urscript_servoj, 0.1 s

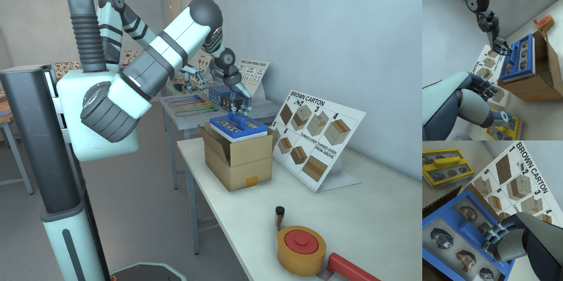R joints 131 2 63 89 65 -20 -1, 498 4 1022, -26 1 -96, 96 -5 -26, 5, tips 12 32 103, 18 49 104, 4 50 105, -10 50 101. L joints 170 13 -32 124 -48 -23 -55, 428 237 1081, 13 -17 -98, -65 73 -22, 40, tips 13 -13 105, 18 -65 105, 3 -65 105, -10 -66 102. Torso joints 705. Base. Camera 73 -790 1282, 34 86 -38, 92 -39 -5
servoj([2.2883, 0.0351, 1.0937, 1.5472, 1.1383, -0.3463, -0.0241]) # right
rq_move(240) # right
set_thumb([0.012, 0.032, 0.103]) # right
set_index([0.018, 0.049, 0.104]) # right
set_middle([0.004, 0.050, 0.105]) # right
set_ring([-0.010, 0.050, 0.101]) # right
servoj([2.9676, 0.2318, -0.5542, 2.1623, -0.8421, -0.4068, -0.9588]) # left
rq_move(129) # left
set_thumb([0.013, -0.013, 0.105]) # left
set_index([0.018, -0.065, 0.105]) # left
set_middle([0.003, -0.065, 0.105]) # left
set_ring([-0.010, -0.066, 0.102]) # left
set_torso([0.705])
set_base([0.000, 0.000, 0.0000])

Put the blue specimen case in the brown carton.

servoj([2.2356, 0.0340, 1.0721, 1.5811, 1.1036, -0.2780, 0.0101]) # right
rq_move(255) # right
set_thumb([0.016, 0.058, 0.090]) # right
set_index([0.017, 0.036, 0.099]) # right
set_middle([0.004, 0.041, 0.101]) # right
set_ring([-0.010, 0.049, 0.101]) # right
servoj([2.9689, 0.2318, -0.5554, 2.1638, -0.8422, -0.4069, -0.9600]) # left
rq_move(128) # left
set_index([0.018, -0.066, 0.106]) # left
set_middle([0.003, -0.066, 0.104]) # left
set_base([0.000, 0.000, -0.0002])
